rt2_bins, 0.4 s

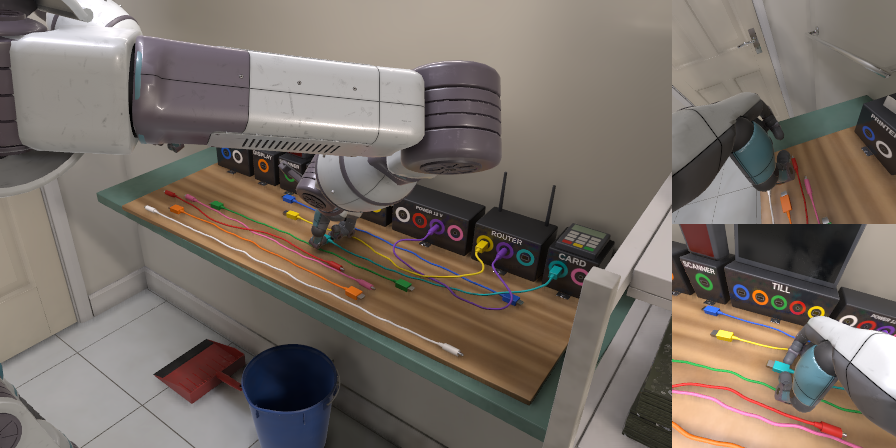R 642 -97 12, -7 32 -95, 99 -6 -9, 3, tips 24 41 134, 26 76 136, 9 54 92. L 558 330 148, 28 4 -96, 9 -100 -2, 11, tips 24 -36 133, 26 -81 135, 8 -54 93. Base. Camera -224 -839 730, 66 55 -51, 64 -77 0

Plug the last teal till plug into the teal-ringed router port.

0 128 128 128 128 128 128 255 130 141 120 131 117 120 128 128 125 128 128 128 128 128 128 231 128 128 128 128 128 128 128 128 128 128 128 128
